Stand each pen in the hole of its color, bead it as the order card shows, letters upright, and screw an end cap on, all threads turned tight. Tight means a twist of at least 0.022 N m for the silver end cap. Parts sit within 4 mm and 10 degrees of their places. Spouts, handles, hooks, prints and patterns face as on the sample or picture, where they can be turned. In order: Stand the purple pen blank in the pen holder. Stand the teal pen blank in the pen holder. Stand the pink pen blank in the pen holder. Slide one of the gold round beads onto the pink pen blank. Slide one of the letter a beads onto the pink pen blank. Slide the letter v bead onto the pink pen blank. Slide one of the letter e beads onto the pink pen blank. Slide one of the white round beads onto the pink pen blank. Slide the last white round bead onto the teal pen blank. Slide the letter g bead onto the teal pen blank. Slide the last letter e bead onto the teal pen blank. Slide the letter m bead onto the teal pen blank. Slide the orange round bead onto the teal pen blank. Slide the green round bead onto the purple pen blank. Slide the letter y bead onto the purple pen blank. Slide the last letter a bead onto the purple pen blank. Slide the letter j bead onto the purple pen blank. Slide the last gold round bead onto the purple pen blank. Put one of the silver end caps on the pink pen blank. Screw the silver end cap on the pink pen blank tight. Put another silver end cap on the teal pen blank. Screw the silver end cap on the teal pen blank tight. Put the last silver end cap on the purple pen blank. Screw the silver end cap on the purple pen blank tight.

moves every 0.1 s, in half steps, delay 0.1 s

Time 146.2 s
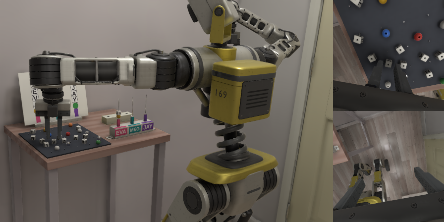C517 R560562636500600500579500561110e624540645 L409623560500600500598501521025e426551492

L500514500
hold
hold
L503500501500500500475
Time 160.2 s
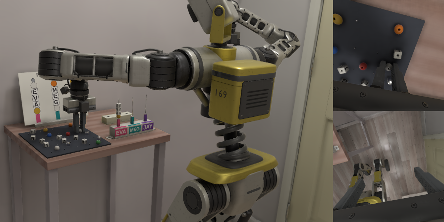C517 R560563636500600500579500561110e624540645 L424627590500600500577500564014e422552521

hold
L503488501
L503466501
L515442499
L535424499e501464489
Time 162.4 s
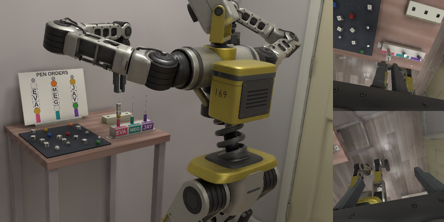C517 R560563636500600500579500561110e624540645 L461586589500600500577500564014e425533527

L500530500
L498524501502500499500
L500522500
L500522500
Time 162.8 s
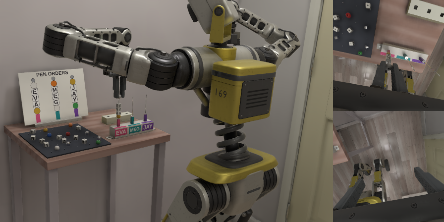C517 R560562636500600500579500561110e624540645 L461592589500600500577500564014e424536527

L500518500
L500514500
L500508500
hold
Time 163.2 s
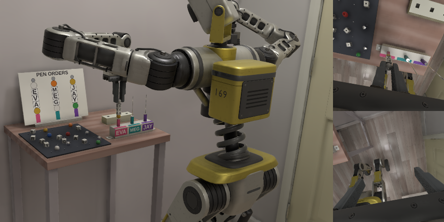C517 R560562636500600500579500561110e624540645 L461596589500600501577500564014e424538527

hold
L500502500500500500511
hold
hold
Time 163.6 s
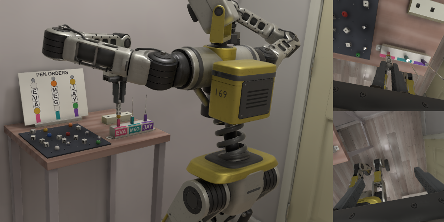C517 R560563636500600500579500561110e624540645 L461596589500600501577500564019e424538527

hold
L499486498
L497464497
L479456482500502500496
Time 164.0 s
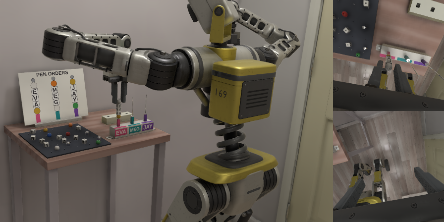C517 R560563636500600500579500561110e624540645 L461595589500600500577500564025e424537527

L455466458500506500500
L438486438500510500500e496508415
L432508432500510500500e499518408
L432528434498510501500e503530411
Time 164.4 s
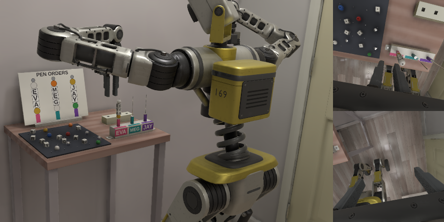C517 R560563636500600500579500561110e624540645 L452588581500600501579499561021e423537515

L433542436498510501500e508532415
L435550437500510500500
L438554440500510500500
L439556442498510501500
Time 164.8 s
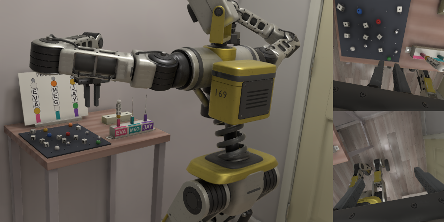C517 R560563636500600500579500561110e624540645 L438596567500600501584499555021e425543496

L439558442498510501500
L439558442500510500500
L441558441500512500500
L447554448501510502500
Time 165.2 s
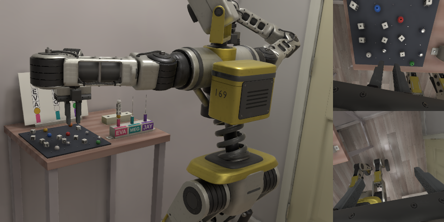C517 R560562636500600500579500561110e624540645 L425609555501600500588499548021e430549483

L458550461501508502500
L473538475500506500500
L488524489
L497512497
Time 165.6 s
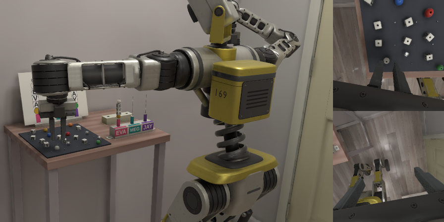C517 R560562636500600500579500561110e624540645 L416619546501600501591499542021e433552477

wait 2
L500500500
hold
L500506500
L500518500499502503500
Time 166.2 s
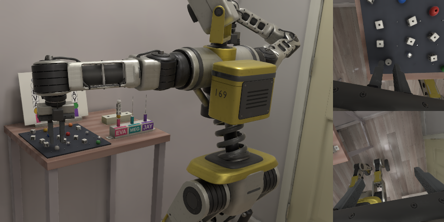C517 R560563636500600500579500561110e624540645 L416621545501600500591499542021e433552477

L500528500
L500528500
L500520500
hold
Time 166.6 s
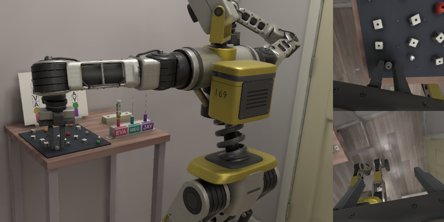C517 R560563636500600500579500561110e624540645 L415626545500600500591500541021e432552478

hold
hold
L500500500500500500479
hold
hold
